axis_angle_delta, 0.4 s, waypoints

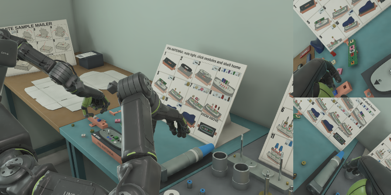R 409 -274 153, 1 1 -100, 98 18 1, 96, tips 15 -12 123, 21 106 124, 4 106 125, -13 107 122, -28 104 102. L 421 143 72, 1 -2 -100, -100 0 -1, 15, tips 17 -26 106, 17 -68 107, 6 -43 74, -10 -40 66, -21 -39 60. Base. Camera -93 -928 641, 53 75 -40, 80 -59 -6

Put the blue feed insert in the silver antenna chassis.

right position: 0.0 0.1 0.0; rotation: -0.47 0.88 0.07 0.1; thumb: 0.0 0.0 0.0
left position: 3.3 5.6 -3.3; rotation: 0.32 -0.95 0.00 1.0; gripper: 1.5; thumb: 0.0 0.0 0.0; index: 0.0 0.0 0.0; middle: 0.0 0.0 0.0; ring: 0.0 0.0 -0.1; little: 0.0 0.0 0.0
base: 0.0 0.0 0.0
